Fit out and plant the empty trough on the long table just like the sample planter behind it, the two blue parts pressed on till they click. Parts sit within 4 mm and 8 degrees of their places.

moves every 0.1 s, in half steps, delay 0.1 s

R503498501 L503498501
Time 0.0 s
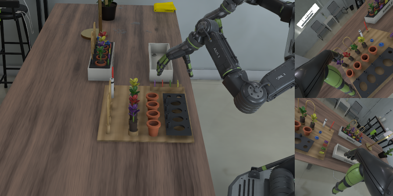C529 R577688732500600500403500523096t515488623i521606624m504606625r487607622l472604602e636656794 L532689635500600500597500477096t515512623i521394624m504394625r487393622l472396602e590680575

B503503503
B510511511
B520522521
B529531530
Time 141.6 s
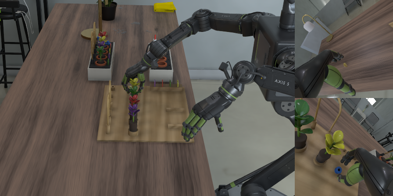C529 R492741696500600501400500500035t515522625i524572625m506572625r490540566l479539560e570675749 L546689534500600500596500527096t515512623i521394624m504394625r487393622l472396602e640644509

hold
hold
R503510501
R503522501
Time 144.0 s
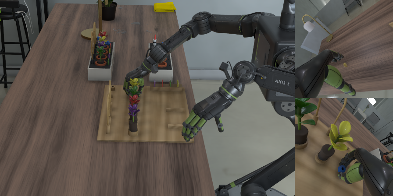C529 R492747696500600500400500499016t514530625i524560626m506562626r490540563l479539557e570678748 L546689534500600500596500527096t515512623i521394624m504394625r487393622l472396602e640644509

Rm500492497r500500497
Rl500500498
Rr500501497l500500498
hold
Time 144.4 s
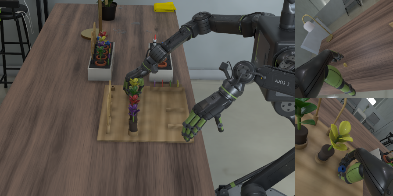C529 R492747696500600500400500499016t514530625i524560626m506561625r490540560l479540555e570678748 L546689534500600500596500527096t515512623i521394624m504394625r487393622l472396602e640644509

R502500503r500501497l500501498
R502494503
R502484503500502500500
R502470506500504500500t502512497i499494499m500494498r500501499l500501498
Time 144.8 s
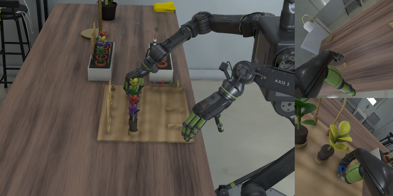C529 R492746696500600501400500499016t514530625i524560625m506561626r490541557l478541552e570677748 L546689534500600500596500527096t515512623i521394624m504394625r487393622l472396602e640644509

R505456514500508500500
R509446538500512500500i499494498
R513446566500514500500t501512497r499501499e531466539
R519454589500514500500
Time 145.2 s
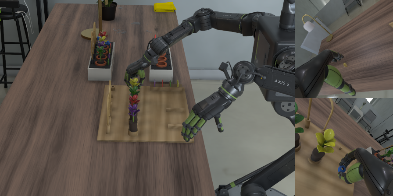C529 R493735704500600501400500507016t515530625i524560626m506562626r490542556l478542551e574672753 L546689534500600500596500527096t515512623i521394624m504394625r487393622l472396602e640644509

R523466598500512500500
R521474602500512500500
R519478603500514500500
R519480603500514500500
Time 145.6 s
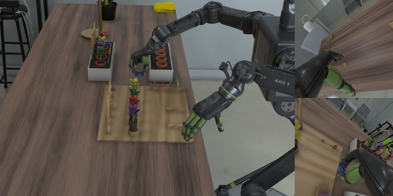C529 R498730725500600501402500517016t514530625i524560626m506562626r489543556l478542551e586668763 L546688534500600500596500527096t515512623i521394624m504394625r487393622l472396602e640644509

R522478604500514500500
R522478604500514500500e553482529
R522480604500514500500e547484523
R521480602500514500500e545488520
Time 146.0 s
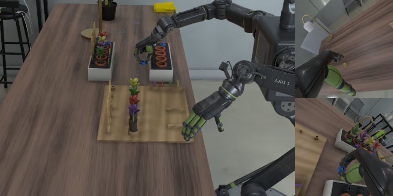C529 R503725748500600500404500527016t514530625i524560626m506562626r489543556l478542551e598665769 L546688534500600500596500527096t515512623i521394624m504394625r487393622l472396602e640644509

R521480602500514500500e540490516
R519478603500512500500
R519480603500512500500
R521480602500514500500
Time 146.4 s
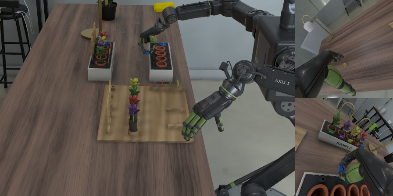C529 R507722768500600500407500536016t514530625i524560626m506562626r489543556l478542551e604664771 L546688534500600500596500527096t515512623i521394624m504394625r487393622l472396602e640644509

R521480602500514500500
R521478602500514500500
R521478602501514502500
R521480602503512501500
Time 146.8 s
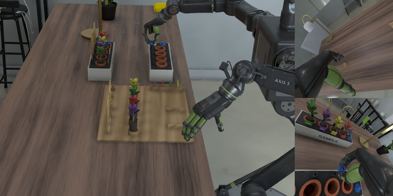C529 R512717793500600500411500546016t514530625i524560626m506562626r489543556l478542551e610663773 L546688534500600500596500527096t515512623i521394624m504394625r487393622l472396602e640644509

R520480600502512499500
R518486591500512500500t502514496i499493498m499493497
R515492579501510502500t502516495m499492496
R512500557503508501500i498492497
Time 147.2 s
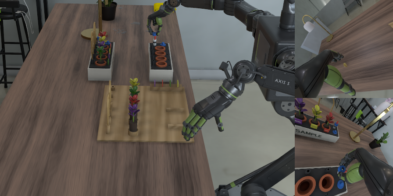C529 R516714813500600500416500554016t514530625i524560626m506561626r489543556l478542551e608663772 L546688534500600500596500527096t515512623i521394624m504394625r487393622l472396602e640644509

R507504532502508499500
R502504511500504500500t502513496i498493498
R501500502t502511497i499495499m500494498
Rt502512497
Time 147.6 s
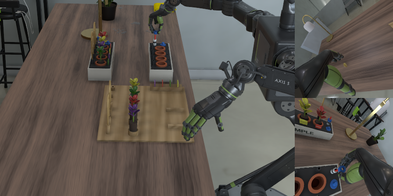C529 R517716817500600500417500556016t515530624i524560626m506561625r489543556l478542551e606664772 L546688534500600500596500527096t515512623i521394624m504394625r487393622l472396602e640644509

Rt501512497i499494498
hold
hold
hold
